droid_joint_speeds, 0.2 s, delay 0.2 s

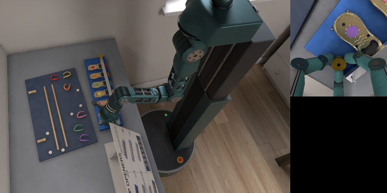R joints -1 -7 119 9 -73 167, 396 25 39, -1 0 -100, -96 -26 1, 25, tips 0 -20 153, 18 11 153, -18 11 153. Torso joints 714. Base. Camera 419 488 1135, -19 -46 -87, -97 24 9

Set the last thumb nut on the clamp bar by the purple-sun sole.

[0.00, 0.00, 0.00, 0.00, 0.00, 0.00, 0.95, 0.000, 0.029, -0.015, -0.031, -0.021, -0.021, 0.033, -0.022, -0.021, 0.000, 0.000, 0.000, 0.00]
